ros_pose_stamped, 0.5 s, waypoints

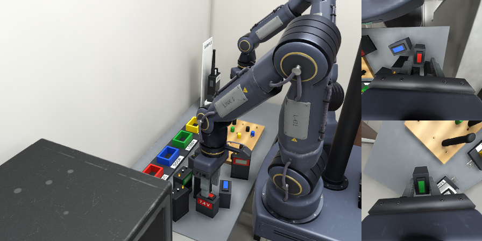R 367 -374 95, 0 -1 -100, 70 71 0, 35. L 269 220 105, 0 0 -100, 11 99 0, 46. Base. Camera 17 915 763, 38 -77 -52, -89 -45 1
right_pose: {position: {x: 0.3669, y: -0.3738, z: 0.0948}, orientation: {x: 0.378, y: 0.926, z: -0.002, w: 0.002}}
right_gripper: {position: 0.0348}
left_pose: {position: {x: 0.2694, y: 0.2201, z: 0.1055}, orientation: {x: -0.054, y: -0.999, z: 0.000, w: 0.001}}
left_gripper: {position: 0.0458}
base: {forward: 0.0000, left: 0.0000, turn_left: 0.000}

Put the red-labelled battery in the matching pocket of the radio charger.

right_pose: {position: {x: 0.3835, y: -0.3328, z: 0.1851}, orientation: {x: 0.236, y: 0.972, z: -0.002, w: 0.002}}
right_gripper: {position: 0.0004}
left_pose: {position: {x: 0.2760, y: 0.2115, z: 0.0934}, orientation: {x: -0.057, y: -0.998, z: 0.001, w: 0.001}}
base: {forward: 0.0002, left: -0.0001, turn_left: 0.000}
